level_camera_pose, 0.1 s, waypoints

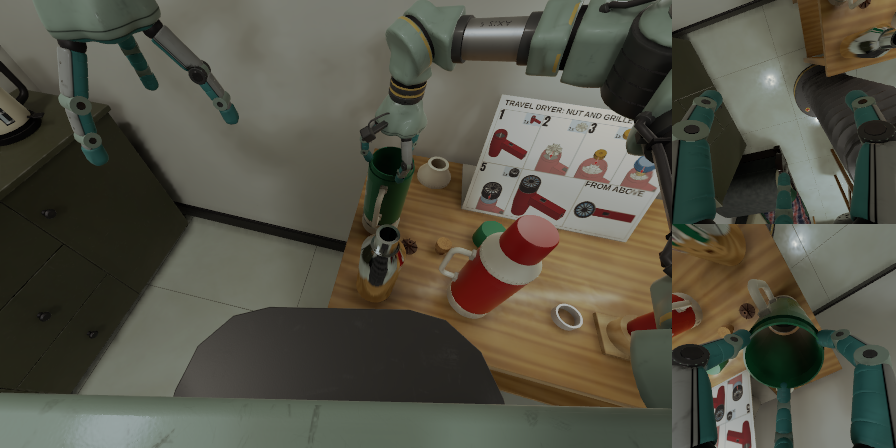R 120 429 464, 0 100 0, -21 0 98, 84, tips 0 -49 146, 42 25 146, -45 26 146. L -208 204 303, 0 100 0, 100 0 -2, 142, tips 0 82 147, 71 -41 147, -71 -41 147. Base. Camera 654, 0 82 57, 100 0 0
R530607366500600500479500598084t500500500i500500500m500500500 L448551326500600500600500498142t500500500i500500500m500500500 B500500500

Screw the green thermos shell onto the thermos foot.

R530607366500600500479500598069t500539488i452474477m548471478 B500500499
